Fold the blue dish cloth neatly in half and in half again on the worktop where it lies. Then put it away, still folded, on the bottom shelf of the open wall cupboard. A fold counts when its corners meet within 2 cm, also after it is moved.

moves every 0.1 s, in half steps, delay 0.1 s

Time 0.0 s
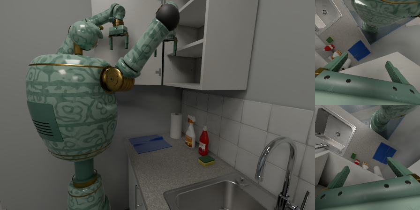C511 R510468465501600500409501542110e507442399 L436455491500600500409500541110e372433489

hold
R498502499 L498502499
R500508500e490502497 L500510500e500510500
R500518500e481506497 L500518500e501520498
R500528500e481514497 L500526500e501528498
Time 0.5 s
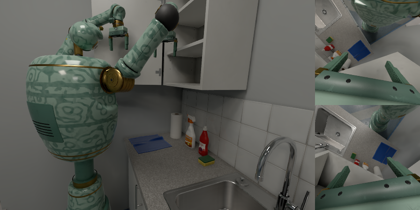C511 R510470465501600500409501542110e507443398 L436456491500600500409500541110e371434490

R497534501e484522496 L498534499e499534502
R497542501e486530497 L498544499e498540508
R500550500e488534496 L499550502e496544512
R500548500e490536497 L499548502e497544510
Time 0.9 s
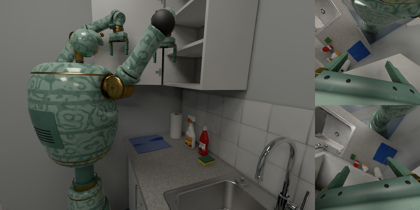C511 R509479465501600500409500542110e503447398 L436465491500600501409500541110e371442490

R500542500e489534499 L500544500e499542506
R500542500e490534502 L500542500e500542504
R500540500e490534502 L498540499e500540504
R498542499e493536501 L498540499e500542504
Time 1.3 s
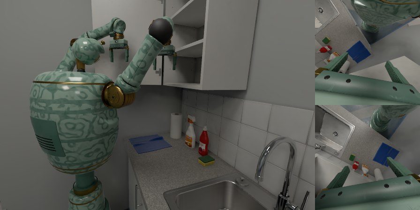C511 R510489465501600500409500542110e501455397 L436475491500600500409500541110e371451492

R497542501e493536501 L500542500e502542505
R500540500e492536503 L500540500e503542504
R500540500e492536503 L500540500e501540503
R500542500e495536502 L500542500e501540507
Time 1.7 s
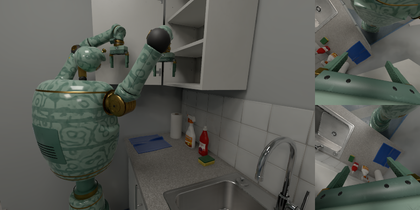C511 R510498466501600500409500542110e499464397 L436484491500600500409500541110e371461493

R500540500e495536502 L500540500e501540507
R498536499e496536503 L500538500e502540505
R498540499e498540504 L498540499e501540507
R500542500498500499500e501540503 L498540499e501540507
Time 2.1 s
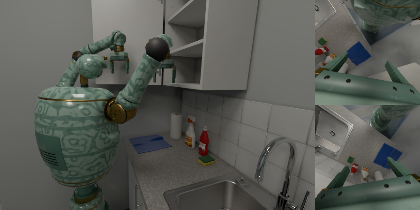C511 R510507466501600500409500542110e498472397 L436493491500600500409500541110e371469495

R500540500e500540504 L500540500e502540505
R500536500e499540502 L500538500e502538505
R500540500e500542500 L498540499e500540509
R500538500e500540500 L498538499e501540507
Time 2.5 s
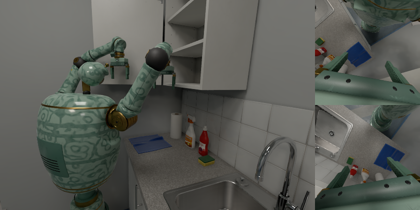C511 R510516466501600499409501542110e498481397 L436503491500600500409500541110e371478496

R498538499e500540500 L500538500e501540507
R498540499e500540500 L500540500e502540510
R499540497e500542500 L498540499e502540510
R499538497e500542500 L498538499e501540507
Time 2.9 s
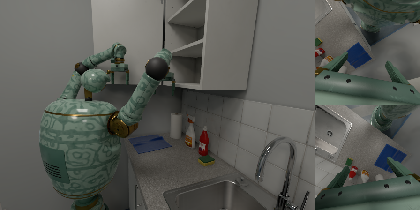C511 R510525466501600499409501542110e498490397 L436512491500600500409500541110e371487498

R498532499e497540501 L499532497e503538504
R498526499e494538504 L497526496e504536500
R499518497e496526500 L497518496e503524499
Re499510497 L499508497e500510500
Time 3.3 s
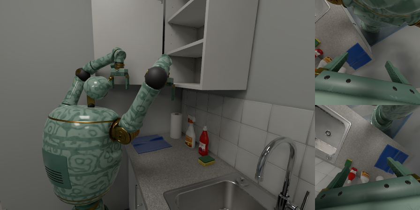C511 R510532465501600500409501542110e498499398 L436518491500600500409500541110e372496499

hold
hold
hold
R500508500502496501460 L500502500500500500460
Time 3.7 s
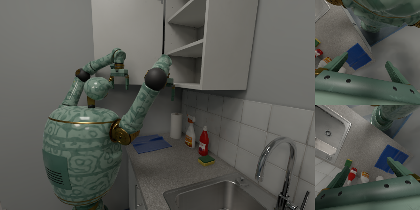C511 R510532465501600500409501542110e498500398 L436519490500600501409500541110e372497499

R499540497510482507460e555544476 L499508497501496503460
R500574496518468514460e592580460 L498512495502492505460
R503596495523460516460e590596452 L504516493503488508463
R502600496528456516467e578606452 L504518493503488508500
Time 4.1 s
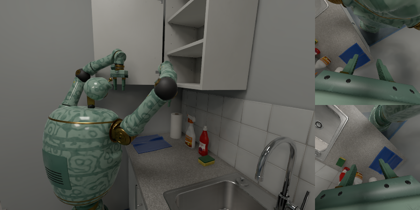C511 R510544465494599508404492526052e508509393 L436521490498600501407498537039e372497499

R496602498529456513500e579628459 L499518493503488508500
R496598498530458511500e574648470 L499516493503490508500
R498588499528462507500e556642482 L501516494503490508500
R498576504523466503500e522592480 L500514496504492506500
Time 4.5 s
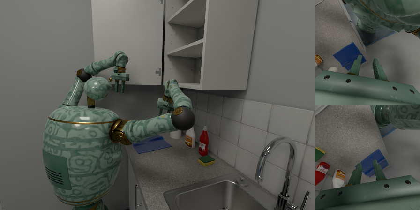C511 R509566464478594526403480490033e525537384 L436525488491600503405491529033e374497498

R495568506521468502500e488532462 L497512496502492505500
R493574510524464501500e476510459 L496514495502490505500
R494584517528458498500 L497518492504488509500
R494588529529454497500 L503522490505486512500
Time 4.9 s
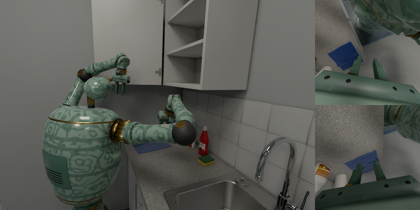C511 R508583467468588536410484461033e526550377 L436528487486599504403486522033e376497497

R493582539526454493500 L505522491504486509500
R489570553524452488500 L501522494504486509500
R487558565520452483500 L496522494506486510500
R485546578514452480500 L499522493506486510500
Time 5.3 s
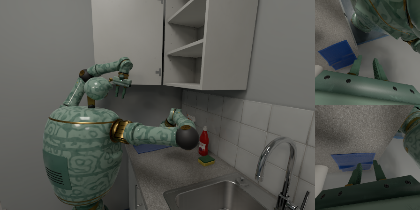C511 R506599476460583539430500429033e529555381 L436533486478597506403478510033e379498496

R484536588511452479500 L502524492506486510500
R483526595506452479500e534596645 L502524492507484508500
R480522600503452477500e517574657 L499524493507484508500
R478522601499452475500 L499526493506484510500
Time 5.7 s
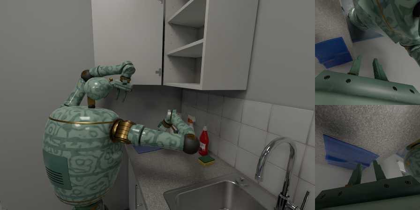C511 R502607496460587530463514408033e539574407 L437538484470595508404470498033e383499494

R475528597498454474500 L501530494508482511500
R475536588497454471500 L504532493511480510500
R473546583495456470500 L505536494512478511500
R473558571492460467500e462484611 L506544496515476510500
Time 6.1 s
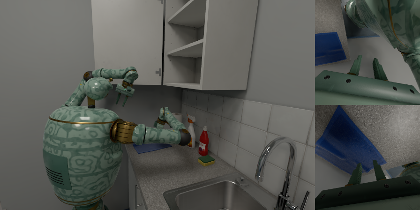C511 R497615517470594514502516401033e537580439 L438545483461592510409464481033e387501493

R474570561488464462500 L510552498517472511500
R476576546489472465500 L513562505520466510500
R483572534490480475500 L518568509521462506500
R491558518494490486500 L520566513520464506500
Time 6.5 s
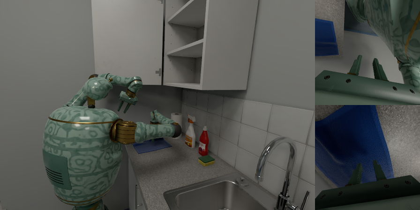C511 R491630529492600501531503405033e528578462 L440558483452587512419461455033e395506494

R497542505 L520556514517470502500
R499528497 L515542510515478501500
R499518497 L510530507511486501500
L504516505504492500500
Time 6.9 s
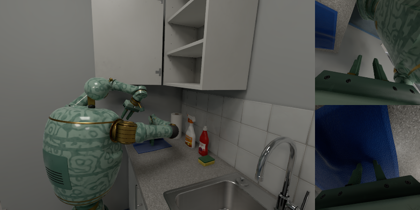C511 R491639530497600499533500406033e524581466 L444569486447584512432466435033e403513496

R500502500
hold
hold
hold
hold
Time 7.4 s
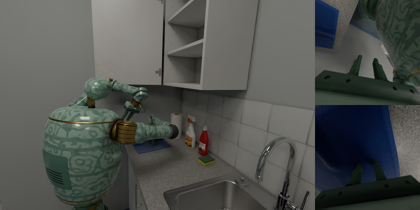C511 R491639530497600499533500406033e524582466 L444570487447584512433467433033e404515497

L498498499
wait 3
R500500500
R500502500
R498504499
R498504499
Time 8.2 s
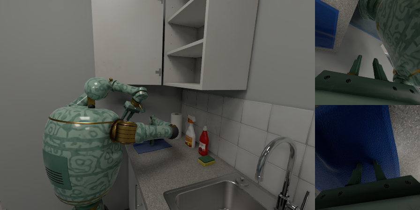C511 R491640530496600499533500406033e524582466 L444570487447584512433467433033e404514497

R498504499
R498506499
R502506492
R506504479
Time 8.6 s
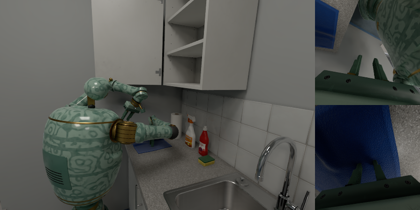C511 R491640530497600499533500406033e524583466 L444570486447584512433467433033e404514497

R513504466
R517504457
R518506451
R517506450
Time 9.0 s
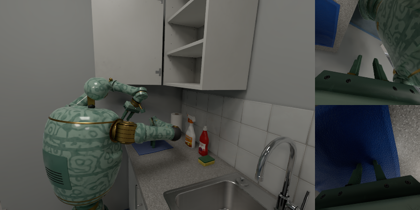C511 R493640523496600500533501406033e527583460 L444570487447584511433467433033e404514497

R516506455498500499500
R516506461
R510506471
hold
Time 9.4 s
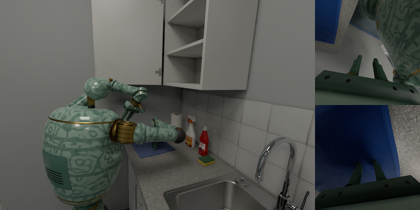C511 R497640515497600500533501406033e532583452 L444570487447584511433467433033e404514497

hold
hold
R499496497494498499500 L505528512509488500500
R500486500489494499500 L510562525517472502500
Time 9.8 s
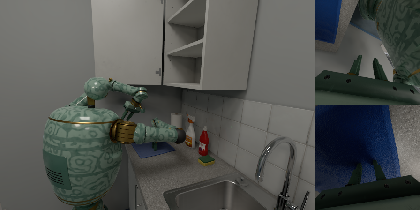C511 R497640514497600499533500406033e533582451 L444571487447584512434468432033e404514497

R502476505487492500500 L512586538521462502500e530562542
R503466513485492499500 L515600546527456500500e532588561
R507462535488488496500 L514602556527454496500e516592569
R515462564496486495500 L511592566524456488500
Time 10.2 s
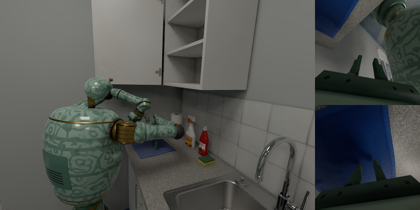C511 R498634516498599489539490408033e531578456 L448591496443581509458481411033e410528506

R523470592506484496500 L505558570515466479500
R528476613515482497500 L500528570507474472500
R525482623521480495500 L497522577504474471500
R521488625525478490500 L496532583503468472500
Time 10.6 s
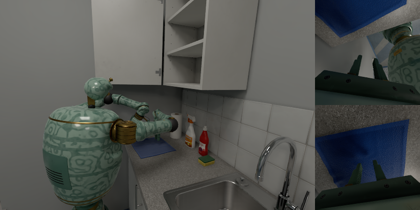C511 R503628538502600494550494414033e523572469 L449602512455589504481495402033e405539520

R515494616523480485500 L498548589504456479500
R510496604523482482500 L497562593505448485500
R505500588518484482500 L496568588506448492500
R500500574515486483500 L496566579506450496500
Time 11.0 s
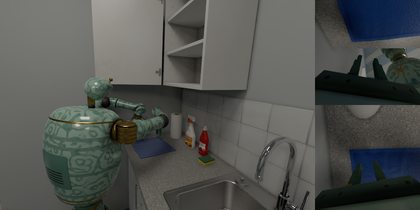C511 R507627562512599511562501422033e509570483 L448614532469595494515498401033e395548533

R500500563514488482500 L498558566505456496500
R499502551512490486500 L498546553504466497500
R499502529 L499524529503482499500
L501506507
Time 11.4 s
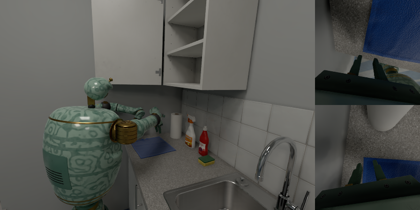C511 R506627574521596519569499427033e495571491 L448626545473595487544500410033e393559536

hold
R501500498501500498500 L501498498500500500500
L500498500
hold
